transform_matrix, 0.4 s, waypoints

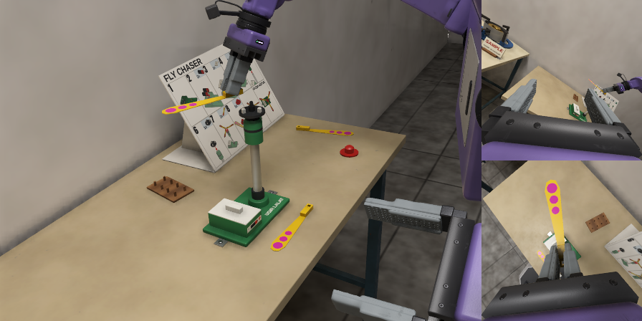R 577 -25 318, 32 32 -89, 72 -69 1, 14. L 250 484 349, 97 -22 -7, -17 -89 43, 94. Base. Camera 220 872 670, 32 -82 -48, -94 -32 -8
right matrix: 0.612 0.725 0.317 0.577 0.649 -0.689 0.322 -0.025 0.451 0.009 -0.892 0.318; gripper: 0.014
left matrix: 0.157 -0.171 0.973 0.250 0.409 -0.885 -0.222 0.484 0.899 0.433 -0.069 0.349; gripper: 0.094
base: 0.000 0.000 0.000

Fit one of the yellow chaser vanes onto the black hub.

right matrix: 0.626 0.713 0.316 0.532 0.637 -0.701 0.320 -0.022 0.450 0.000 -0.893 0.297; gripper: 0.000
left matrix: 0.158 -0.170 0.973 0.251 0.409 -0.885 -0.221 0.484 0.899 0.432 -0.070 0.349
base: 0.000 0.000 0.001
